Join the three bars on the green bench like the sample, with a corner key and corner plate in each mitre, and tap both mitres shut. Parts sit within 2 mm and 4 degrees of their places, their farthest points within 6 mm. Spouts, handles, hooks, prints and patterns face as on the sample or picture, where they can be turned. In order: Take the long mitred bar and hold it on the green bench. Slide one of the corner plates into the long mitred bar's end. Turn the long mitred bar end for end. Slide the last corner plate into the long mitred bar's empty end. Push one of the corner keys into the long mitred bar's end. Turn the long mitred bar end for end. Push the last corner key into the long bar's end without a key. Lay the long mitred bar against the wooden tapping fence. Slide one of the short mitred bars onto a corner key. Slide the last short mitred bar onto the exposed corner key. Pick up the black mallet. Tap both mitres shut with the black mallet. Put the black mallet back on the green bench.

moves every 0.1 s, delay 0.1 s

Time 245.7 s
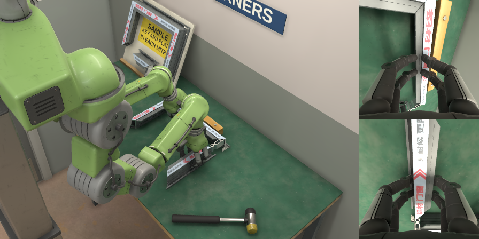C542 R512770495500600500432500574014t518486646i518517646m482516646r482485646e469715433 L505763548536589527569455557006t519511647i518489647m482489647r482511646e414719501

R507503505 L502509503t500499500
R506503505 L503507503
L503506503
R505503504 L503506502
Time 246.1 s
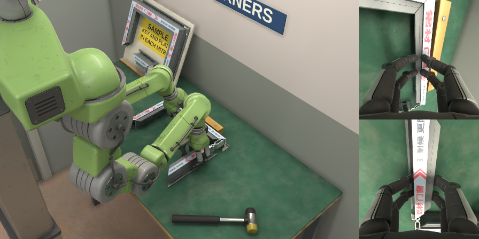C542 R513770496500600500433499574014t519487646i518517645m482516646r482485646e470715434 L505762548535590527569456557005t519510647i518489646m482490647r482510647e415719501

L503505502
R506503504 Lm500504498r500501501
L502504502i500508497
L502504502r500501500
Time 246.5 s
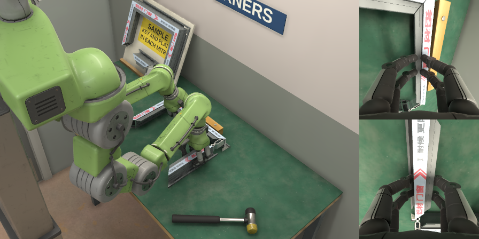C542 R514770496499600500433499574014t519487646i518517645m482516646r482485646e470715434 L506762548534590527570457557004t519510647i518490647m482490646r482510648e415719501

L502503502r500501500
L503502502r500501500
R505502505 L503501503r500501500
R504503504
